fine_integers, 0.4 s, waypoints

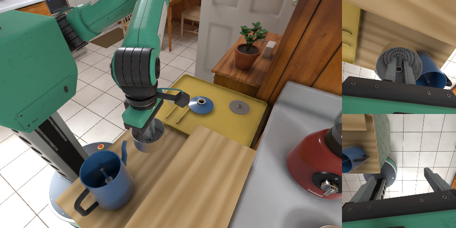R 449 -412 1204, 0 0 -100, 0 -100 0, 110. L 552 -14 1060, 0 0 -100, 0 -100 0, 13. Base. Camera 731 -258 1459, -28 61 -74, 92 40 -2
44861,-41184,120446,-31404,8,42,11000,55161,-1380,106029,31403,22,16,1335,0,0,0

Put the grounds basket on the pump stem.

44855,-41151,120465,-31409,7,48,11000,46623,-13460,104551,31354,15,-7,5,26,-2,1
